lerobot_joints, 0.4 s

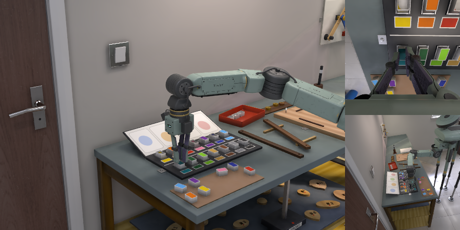R joints -15 104 -91 70 -76 94 80, 619 477 41, 0 0 -100, 9 -100 0, 13. Torso joints 557. Base. Camera -502 1251 685, 78 -52 -34, -56 -83 -1
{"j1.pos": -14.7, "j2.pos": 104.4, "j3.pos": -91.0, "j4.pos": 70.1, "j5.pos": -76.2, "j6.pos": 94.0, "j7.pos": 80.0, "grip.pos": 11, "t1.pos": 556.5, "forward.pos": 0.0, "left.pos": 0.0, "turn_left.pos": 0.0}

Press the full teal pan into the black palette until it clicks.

{"j1.pos": -14.7, "j2.pos": 104.1, "j3.pos": -91.2, "j4.pos": 70.3, "j5.pos": -76.4, "j6.pos": 93.7, "j7.pos": 80.1, "grip.pos": 10, "t1.pos": 556.5, "forward.pos": -0.1, "left.pos": 0.1, "turn_left.pos": 0.0}
